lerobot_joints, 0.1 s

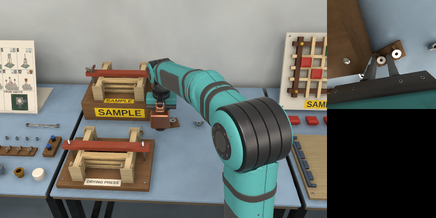R joints -15 8 105 0 67 -159, 694 167 28, 0 0 -100, -12 -99 0, 28. Camera -200 213 802, 78 -5 -63, -8 -100 -2
{"j1.pos": -14.8, "j2.pos": 7.9, "j3.pos": 104.6, "j4.pos": 0.0, "j5.pos": 67.1, "j6.pos": -158.5, "grip.pos": 26}

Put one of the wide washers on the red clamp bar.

{"j1.pos": -14.8, "j2.pos": 7.9, "j3.pos": 104.6, "j4.pos": 0.0, "j5.pos": 67.1, "j6.pos": -158.5, "grip.pos": 12}
